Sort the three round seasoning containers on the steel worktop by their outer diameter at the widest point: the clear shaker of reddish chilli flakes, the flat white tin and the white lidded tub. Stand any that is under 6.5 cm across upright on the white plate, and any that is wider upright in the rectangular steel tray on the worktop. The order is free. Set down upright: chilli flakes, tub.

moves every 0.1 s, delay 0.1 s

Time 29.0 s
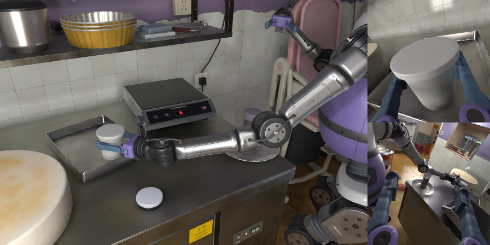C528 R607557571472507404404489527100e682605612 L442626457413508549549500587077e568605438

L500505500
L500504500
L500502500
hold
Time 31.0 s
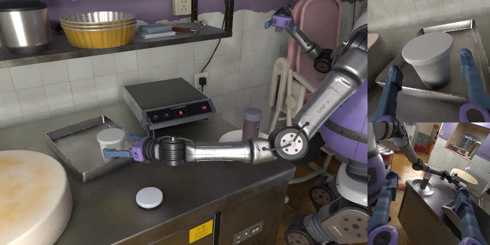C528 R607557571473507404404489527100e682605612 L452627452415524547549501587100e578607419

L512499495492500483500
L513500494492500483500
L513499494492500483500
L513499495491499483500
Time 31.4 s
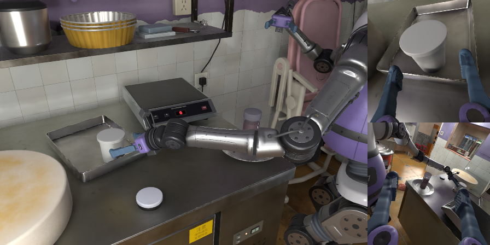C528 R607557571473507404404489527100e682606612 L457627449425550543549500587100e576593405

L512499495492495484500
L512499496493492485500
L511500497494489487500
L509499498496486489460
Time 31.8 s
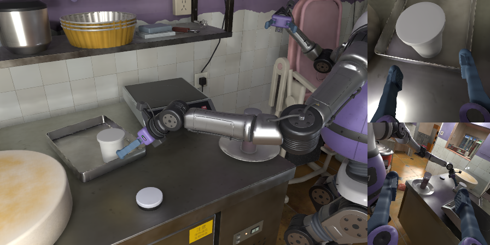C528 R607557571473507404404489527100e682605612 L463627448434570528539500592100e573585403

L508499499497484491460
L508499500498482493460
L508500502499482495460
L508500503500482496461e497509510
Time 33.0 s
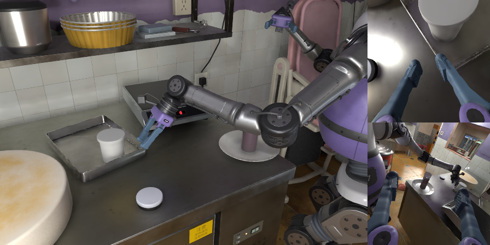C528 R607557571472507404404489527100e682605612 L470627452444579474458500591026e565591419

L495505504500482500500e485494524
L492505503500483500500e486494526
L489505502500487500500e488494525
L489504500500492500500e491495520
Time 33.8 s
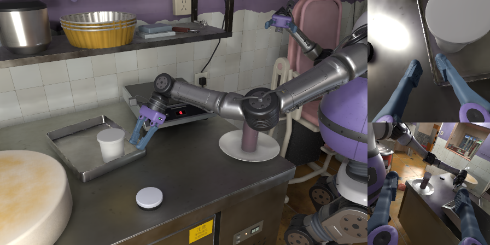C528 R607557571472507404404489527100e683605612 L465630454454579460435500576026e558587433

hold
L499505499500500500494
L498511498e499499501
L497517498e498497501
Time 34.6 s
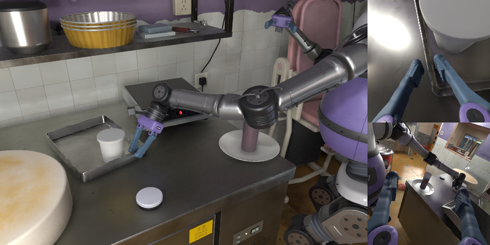C528 R607557571472507404404489527100e682605612 L463639453454579459434500575006e557586434

L499503499e499498500
hold
hold
L500503500
hold
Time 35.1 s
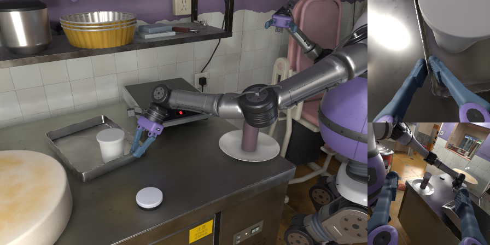C528 R607557571472507404404489527100e682605612 L463639453454579459434500576002e557585434

hold
L503501498
L506500495e503496487
L511499491e504492479
L516500488e506493474
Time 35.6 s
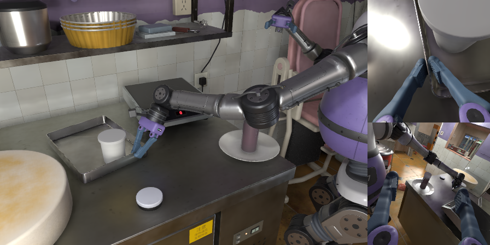C528 R607557571473507404404489527100e682605612 L466639451454579459435500576002e558584429

L520500485
L523500482500500500500
L524500481
L524500482
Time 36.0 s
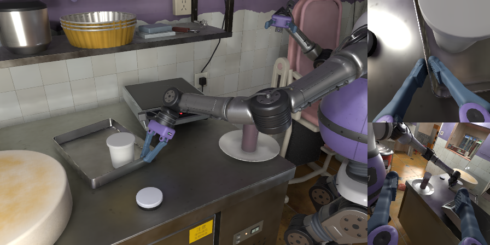C528 R607557571473507404404489527100e682606612 L476639443453579460435500576002e562581415

L521500484
L517500487
L512500491
L508500494
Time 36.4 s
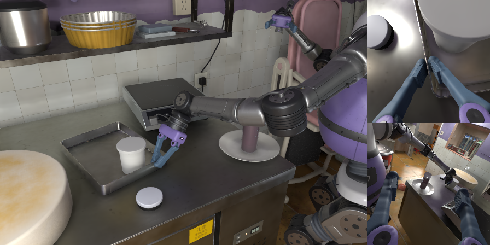C528 R607557571473507404404489527100e682606612 L483639438453579460435500576002e566577407

hold
L501500499
hold
hold
L500500500500500500518
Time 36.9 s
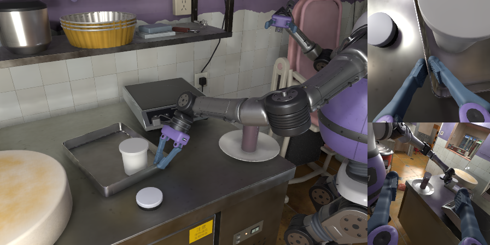C528 R607557571473507404404489527100e682606612 L484639437453579460435500576002e567576406

hold
hold
hold
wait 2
L501492501
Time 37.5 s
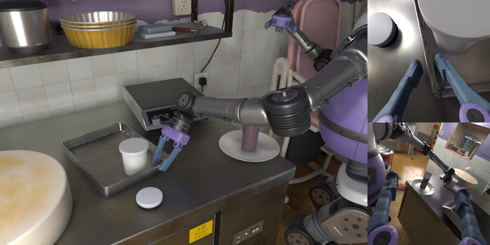C528 R607557571472507404404489527100e682606612 L484639437453579460435500576024e567576406

L502483501
L503472498500502500500
L504467492500506500500
L504471477499510501500
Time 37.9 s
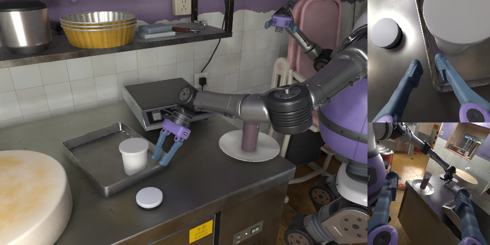C528 R607557571473507404404489527100e682606612 L485630436452579461437500577024e568570401

L503482462499513502500
L501492454499514502500
L500498453499515502540
L499504457499514502540
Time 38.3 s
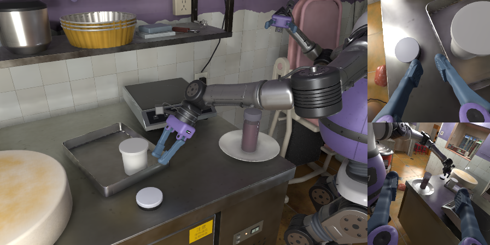C528 R607557571473507404404489527100e682606612 L486623420443576470453500588024e578551389

L497508461499512501540
L496511473500509501540
L495511484500505501534
L497508494
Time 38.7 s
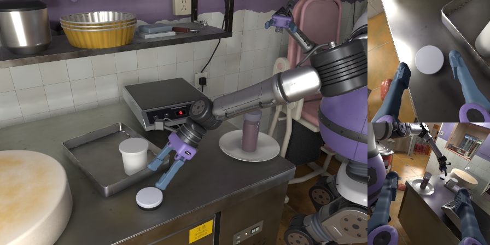C528 R607557571472507404404489527100e682606612 L485627405437575479468500595093e581544387

hold
hold
L500500500
L499501500
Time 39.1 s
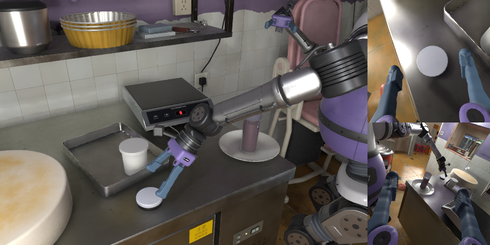C528 R607557571473507404404489527100e682606612 L485628404437575479468500595100e581544387

L497507500
L494514499
L491522498
L489526498
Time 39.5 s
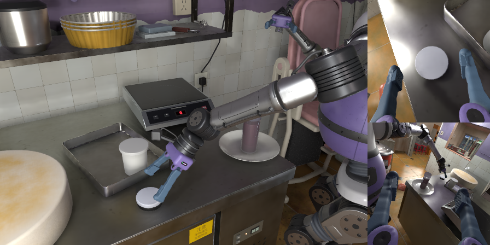C528 R607557571472507404404489527100e682606612 L482634404437575479468500595100e579550389

L491522498
L494514498500500500468
L497507498
L499504499
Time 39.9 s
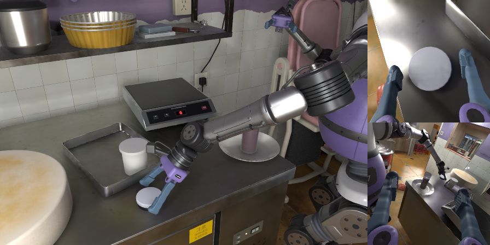C528 R607557571472507404404489527100e682606612 L479641403437575479468500595092e577556390

hold
L500501500
hold
L500501500500500500494
hold
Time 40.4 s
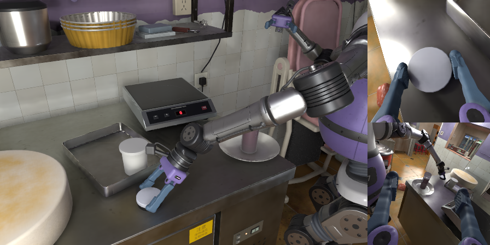C528 R607557571472507404404489527100e682606612 L479641403437575479468500595072e576556391

hold
L500494500
L500484500
L499469501500501500500
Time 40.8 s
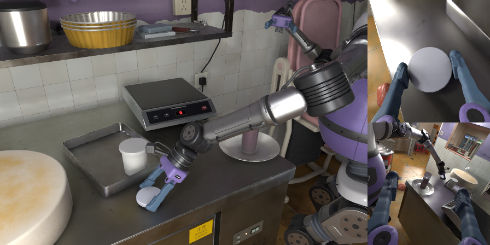C528 R607557571473507404404489527100e682606612 L479638403437575479469500595072e577554390

L498459503500503500500
L494455511500505500500
L490456520500506500500
L485462529500506500500
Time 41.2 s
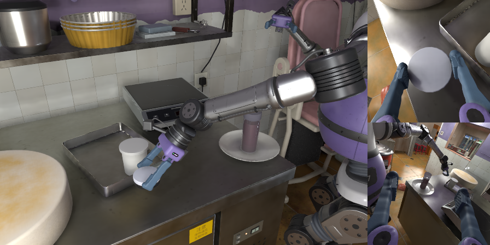C528 R607557571473507404404489527100e682606612 L477620408436575483475500597072e580547388

L481470537500506500500
L478480543500506500500
L476487545500506501500
L476492546500506501500
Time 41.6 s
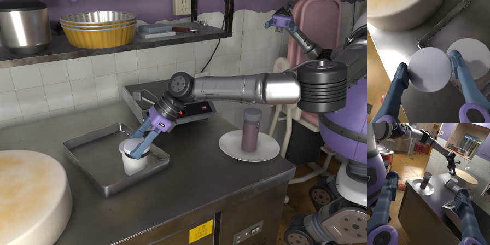C528 R607557571473507404404489527100e682606612 L467610426435575489484500599072e573559394

L476496547500506501500e477531531
L476500548500506501500
L476503548500506500500
L477509547500507500500
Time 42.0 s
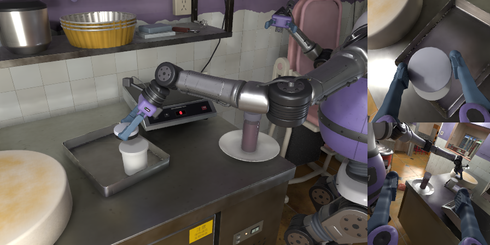C528 R607557571472507404404489527100e682605612 L457609447434575496493500600072e563572410

L478514545500507501500
L480524540500506501500
L482532534500506501500
L488540524500506501500
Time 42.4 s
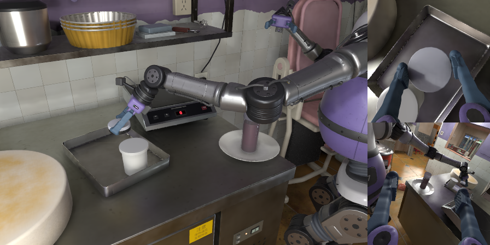C528 R607557571472507404404489527100e682605612 L448619465434575502503500600072e556578428

L493543514500505501500
L497537505
L500526500500501500500
L501514499
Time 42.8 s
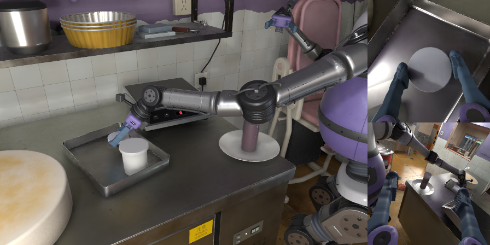C528 R607557571472507404404489527100e682605612 L446634469434575505508500600072e556584435

hold
hold
hold
L500505499
L500509499
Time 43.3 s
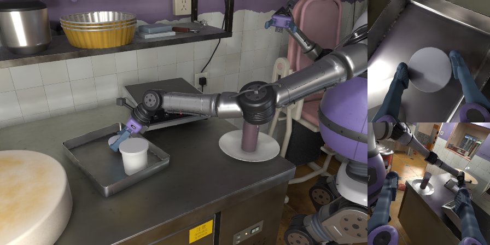C528 R607557571472507404404489527100e682605612 L446636469434575505508500600072e556584436

L500510500
L500507500
L500505500
L500504500
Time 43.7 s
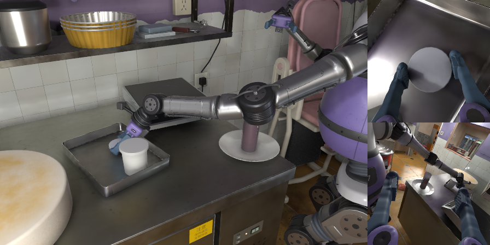C528 R607557571472507404404489527100e682605612 L446640468434575505508500600072e556585437

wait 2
L500501500500500500500
hold
L500501500500500500528
hold
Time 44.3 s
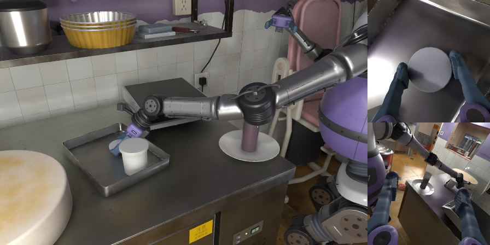C528 R607557571472507404404489527100e682605612 L446640469434575506508500600072e556585437

hold
hold
hold
hold
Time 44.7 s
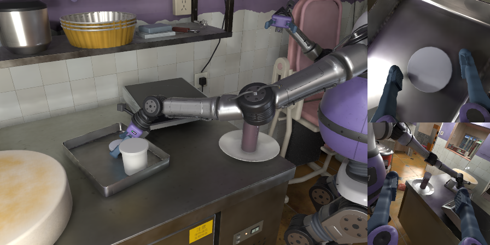C528 R607557571472507404404489527100e682605612 L446641469434575505508500600100e556586437

L500498500
L503492500
L506484499
L510473498
L513464499
